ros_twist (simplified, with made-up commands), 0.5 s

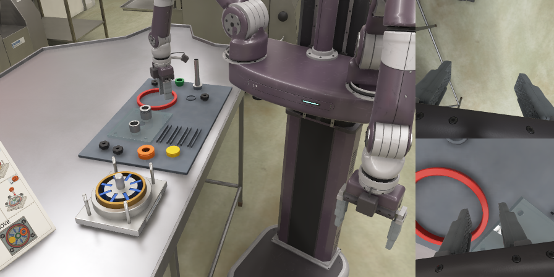R 17 -577 882, 0 0 -100, 41 91 1, 42. L 376 310 993, 0 0 -100, 0 100 0, 94. Base. Camera 1026 430 1630, -64 -52 -56, -61 79 -3

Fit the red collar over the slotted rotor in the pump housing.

right_twist: {linear: {x: 0.006, y: -0.003, z: -0.018}, angular: {x: 0.00, y: 0.00, z: 0.00}}
right_gripper: {position: 0.039}
left_twist: {linear: {x: 0.001, y: 0.000, z: 0.000}, angular: {x: 0.00, y: 0.00, z: 0.00}}
left_gripper: {position: 0.094}
cmd_vel: {linear: {x: 0.000, y: 0.000}, angular: {z: 0.000}}
